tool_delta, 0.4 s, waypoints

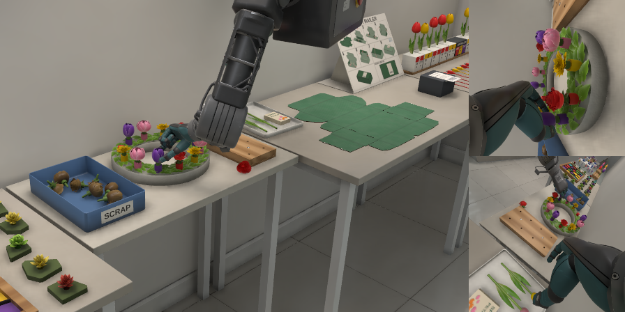R 55 672 2097, 21 94 28, -58 35 -74, 47, tips 15 4 124, 15 89 125, 7 43 74, -10 40 66. L -179 782 1646, -71 68 -20, 32 5 -95, 16, tips 14 -25 124, 15 -69 125, 7 -45 63, -11 -44 55. Base. Camera 866, 2 43 90, 100 -4 0

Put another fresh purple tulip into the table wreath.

R500500500500500500499t500499500i500501500m500500500r500500500 L497499497500500500523t501519500i501483500m500501507r501503506 B500500500
